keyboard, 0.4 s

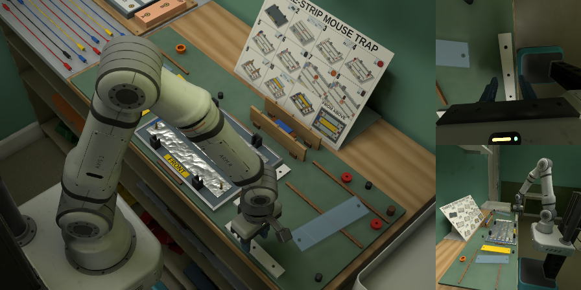R 76 1123 627, 0 100 0, -75 0 -66, 44. Base. Camera 1181, -1 78 63, 100 1 0

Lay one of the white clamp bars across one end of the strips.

> f5 s1
